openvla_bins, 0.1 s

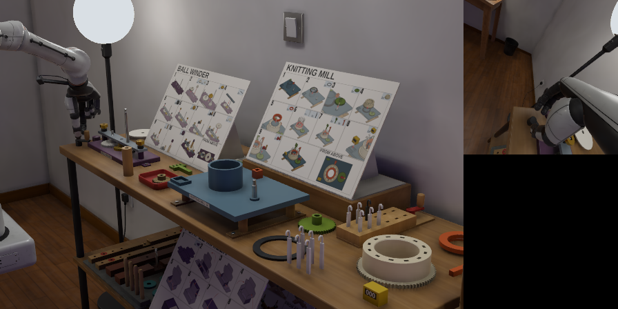R -526 -80 2281, 3 96 29, -12 -28 95, 34, tips 22 39 177, 34 94 178, 9 94 178, -14 57 93, -30 55 84. Base. Camera 638, -2 -95 -30

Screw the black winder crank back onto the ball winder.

127 133 128 128 128 128 56 128 131 128 128 124 128 128 125 128 128 128 128 128 128 128 128 128 128
